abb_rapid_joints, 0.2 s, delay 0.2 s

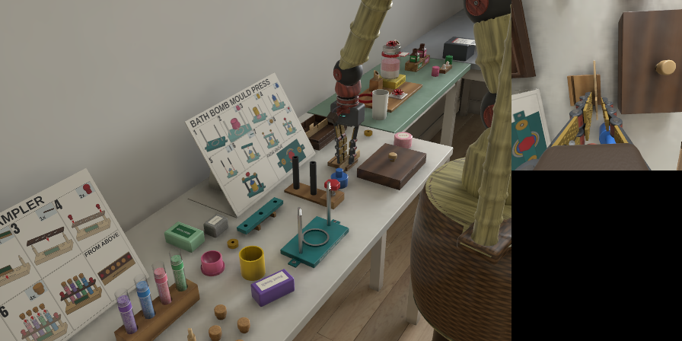R joints 11 22 33 99 0 26 70, 536 -98 45, 0 0 -100, -99 -16 0, 19. Torso joints 244. Base. Camera -325 990 820, 66 -55 -51, -67 -74 -8
MoveAbsJ [10.9,21.9,33.0,98.8,-0.3,26.0,69.9], vmax, fine, tool0;
g_MoveTo 19.0;
Set_torso [244.2];
Set_base [0.0,0.0,0.0];

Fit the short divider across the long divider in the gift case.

MoveAbsJ [10.9,22.0,33.2,98.7,-0.3,25.8,69.9], vmax, fine, tool0;
g_MoveTo 0.0;
Set_base [0.1,-0.1,0.0];
